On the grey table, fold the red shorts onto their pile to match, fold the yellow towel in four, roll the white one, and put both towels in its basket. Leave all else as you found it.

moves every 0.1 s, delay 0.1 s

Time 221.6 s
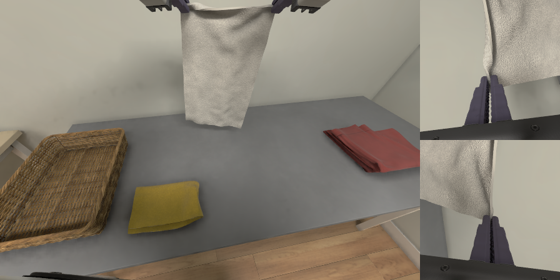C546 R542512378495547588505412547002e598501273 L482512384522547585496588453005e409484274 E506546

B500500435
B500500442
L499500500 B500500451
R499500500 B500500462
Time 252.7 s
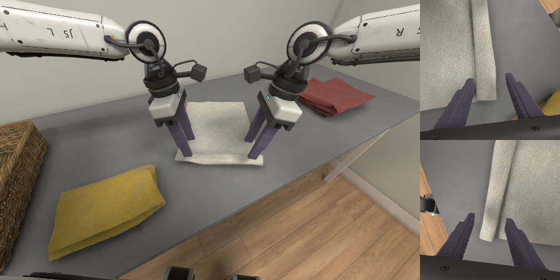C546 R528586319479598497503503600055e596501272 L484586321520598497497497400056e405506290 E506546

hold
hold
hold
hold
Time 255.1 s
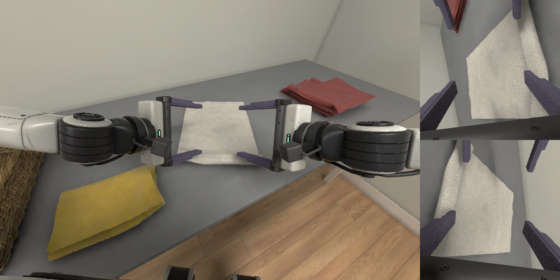C546 R521576329449550570502419559122e623523256 L491576331555550567498581441121e382522279 E506546

R499499500505498501500 L502499500505502499500
R498499499504498501500e504517497 L507499497505503498500e495529499
R498499499505498501500e503513497 L508499496505503498500e492549497
R498500500505499501503e504522496 L500500501505501499503e490553490
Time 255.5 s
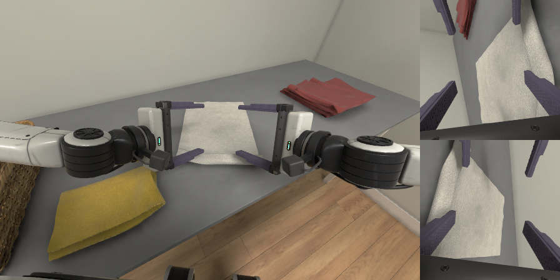C546 R520576329446542573501414551122e626530254 L493576331560542569498586449121e380531279 E506546

R497499500505498501500e505531494 L498499501505501499500e493551486
R498500499505498501500e504534492 L501499499505502499500e497550485
R499500500505499501500e503534491 L500500500505501499500e500548484
R499500500504499501500e501533490 L502500500505502499500e504547483
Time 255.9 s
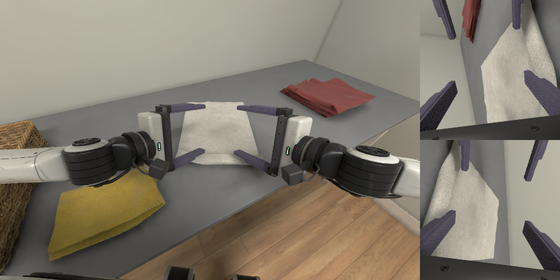C546 R519576329443536574501410544122e627542252 L494576330562536570498590456121e377554274 E506546

R498499499505498501500e500532489 L503499499505502499500e507547481
R499499499505498501500e499534487 L500500500505501498500e509547477
R499500499506498501500e496540484 L500500500506501498500e512547472
R499501501499500500500e499494503 L499499501500500500500
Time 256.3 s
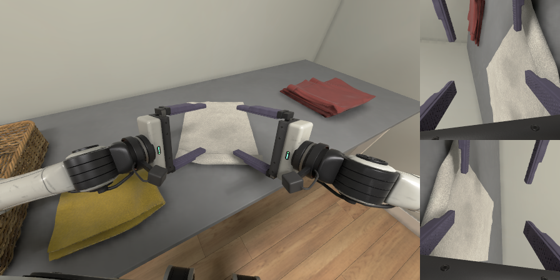C545 R519575328441530575501407538125e627556247 L494575330564531571498592462124e379571267 E506546

L499500501
hold
hold
hold
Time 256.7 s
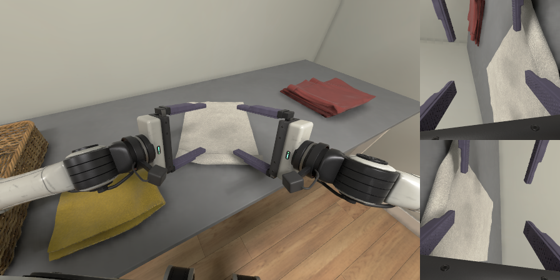C546 R519575329441530575501408538125e628555248 L494575330564531571498592462124e379571267 E506546

hold
R500497499e500497501 L500496500e500499499
R500491500e500490501 L500490500e501493499
R500484500e500484501 L500484500e500484499
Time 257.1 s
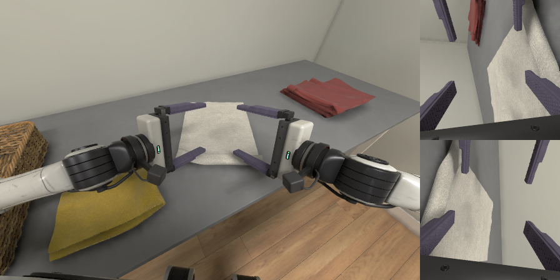C546 R519575328441530575501408539125e628555248 L494575330564531571498592462124e379572267 E506546

R500478500e500480501 L500479500e500479500
R500474500e500477501 L500475500e500477502
R500476500e500478501 L500477500e500478501
R500479500e500479501 L500479500e500480500
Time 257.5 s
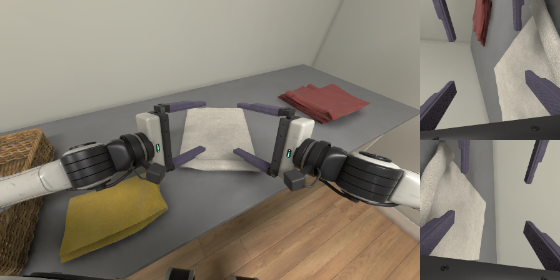C546 R519574328441530575501408538125e628555248 L494573330564531571498592462124e380572267 E506546

R500480500e500480501 L500480500e500481500
R500482500e500482500 L500481500e500481500
R500482500e500482500 L500481500e500481500
R500481500e500481500 L500481500e500481500
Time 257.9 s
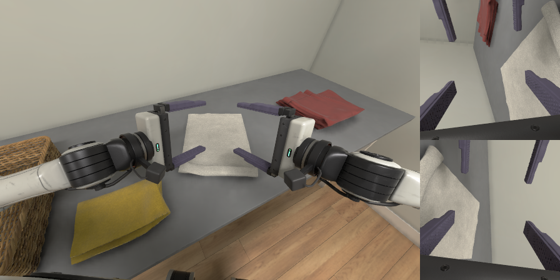C546 R519574328441530575501408539125e628555248 L494573330564531571498592462124e380572267 E506546

R500482500e500481500 L500482500e500481499
R500482500e500481500 L500482500e500481499
R500481500e500481500 L500481500e500481500
R500481500e500482500 L500481500e500481500
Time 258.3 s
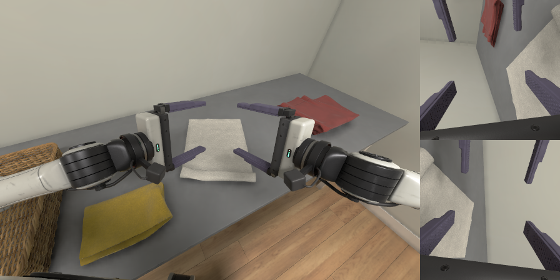C546 R519574328441530575501408539125e628555248 L494573330564531571498592462124e380572267 E506546

R500483500e500483500 L500484500e500482499
R500489500e499485500 L500489500e500485497
R500495500 L500495500e500492497
R500499500 Le500498499
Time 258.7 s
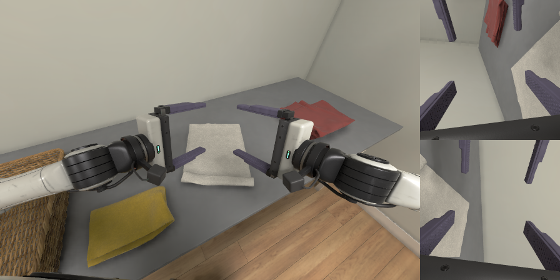C546 R519576328441530575501408538125e628555248 L494575330564531571498592462124e379572267 E506546

hold
hold
hold
R499505500501499500503e499514495 L501506500501501499504e500508493
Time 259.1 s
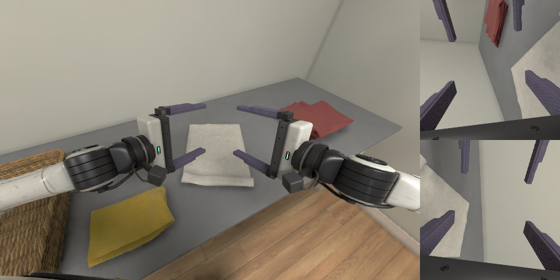C546 R519576328441530575501408539125e628555248 L494575330564531571498592462124e380572266 E506546

R498513499502497501500e497527490 L502513500502503499500e502520483
R497520499502496501500e495534484 L502520499502504499500e505531474
R497525500503495502500e494535482 L502525499502504498500e506532469
R498531500503494502500e493532480 L502530499503505497500e505526469
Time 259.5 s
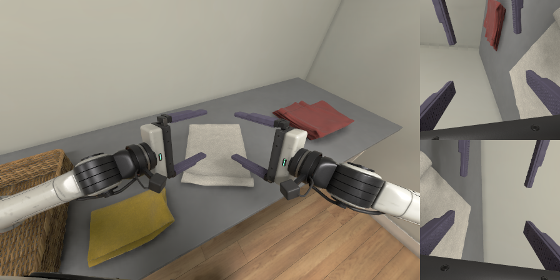C546 R518582328437528573501407536128e626565244 L495582330568528568498593464128e381580260 E506546

R497534499504494502500e493527482 L503534499504506497500e503519472
R497533499504494502500e493521486 L503534499504507497500e503514477
R497530499503494502500e494516490 L502531499503506497500e503510483
R498526499503495502500e495510495 L502527499503505498500e502506490
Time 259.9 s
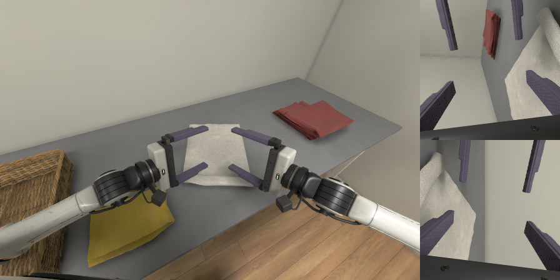C546 R517597328429522567500405531128e623577236 L496597330575521563499595469128e382588247 E506546

R498522499502495502500e496506499 L502523499502504499500e501503496
R498518499501496501500e497503502 L502517499501503499500e500501500
R499512500501498500500 L501512499501502499500e500499501
R499506500501499500500 L500506500e500499501
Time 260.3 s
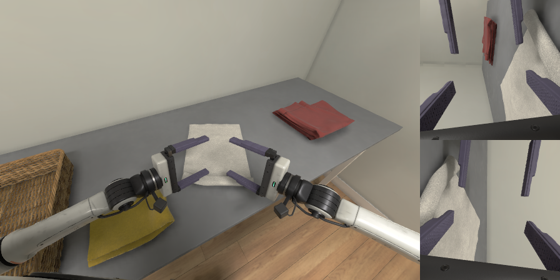C546 R516606328425518563501404528128e621580235 L497606329579517559500596472128e383590245 E506546

R500501500 L500501500500501500500e500499501
Le500500501
hold
hold
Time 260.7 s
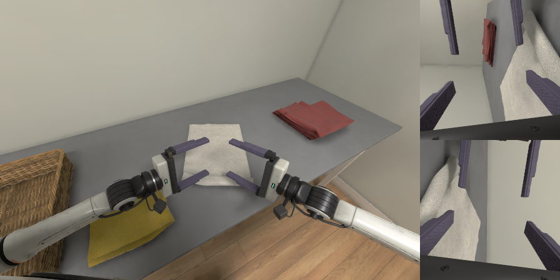C546 R516607327424517563501404527128e621580235 L497607329580517558499596473128e383590245 E506546

R500502500 L500503500
R500506499500499500500 L500506499501500500500
R500509498501499500500 L500508499501501500500
R500510498502499500500 L500510499501501500500
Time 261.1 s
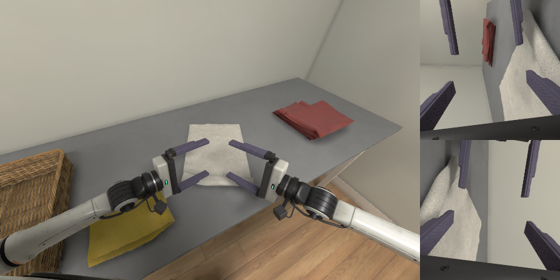C546 R516608327424517563501404527128e621580235 L497608329580516558499596474128e383591245 E506546

R500513499 L500513499
R500514500501499500500 L500515500501500500500
R500513503 L500513502502500500500
R500510506501500500500e497501507 L500510505
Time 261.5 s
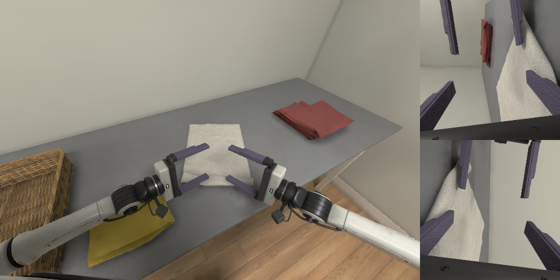C546 R516615327423515562500403525128e620582236 L497615329580515558499597476128e384592244 E506546

R500506510e497498511 L500505510
R500502514501500500500e498495515 L500502513
R501501516 L500501514501500500500
R501500516 L500500514
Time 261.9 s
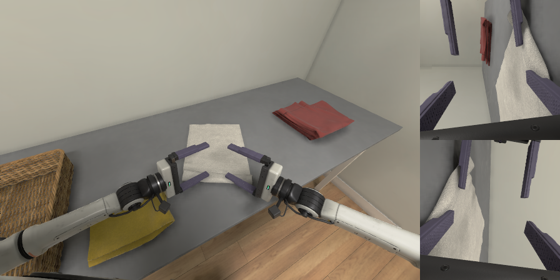C546 R516616332423514562501403523128e619581240 L497616333580515558499597476128e385591248 E506546

R501499516 L500499513
R501499516501500500500 L500500513
R500500515 L500499514501500500500
R500500515 L500499514
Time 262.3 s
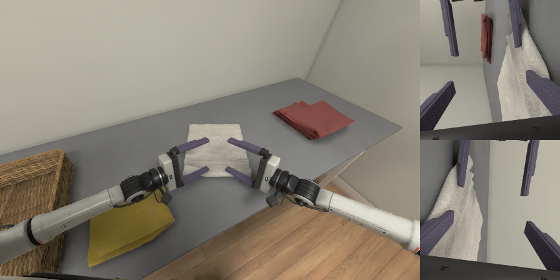C546 R516616339423514562501403522128e617579247 L497616339580514558500597477128e386590253 E506546

R500500515 L501500514e501493515
R501500516501500500500 L501500514501500500500
R501500516e495494514 L500500514
R500501515e495493514 L500500513
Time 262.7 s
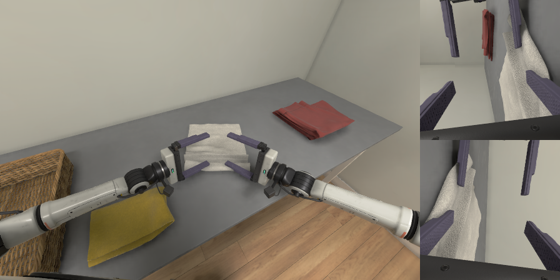C546 R516616347423513562501402522128e615577254 L497616346580513558500598479128e387587261 E506546

R501501516501501499500e494495513 L500501513
R501501515e493497512 L501501514501500500500
R501501515501500500500e493497511 L501501514
R501501516 L500501513
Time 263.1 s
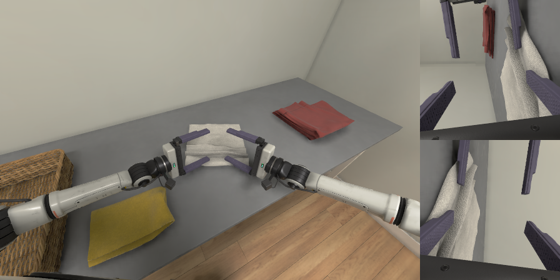C546 R516616353423513563501402521128e613575258 L498616352580512558500598480128e389585265 E506546

R500502515 L500501513
R500501513 L500500512501500500500
R500501511 L500501510
R501501510501500500500 L500501509
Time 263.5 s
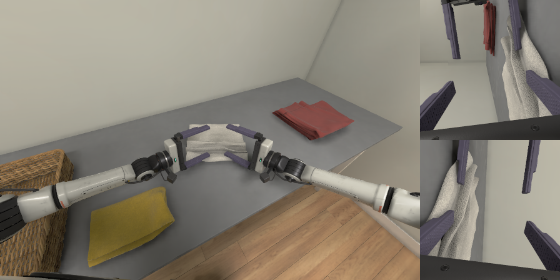C546 R517616359423512563501402520127e609574263 L497616357580512558500598481128e390583270 E506546

R501501508 L500500507
R501501506 L501501504
R500501503 L500501503
hold
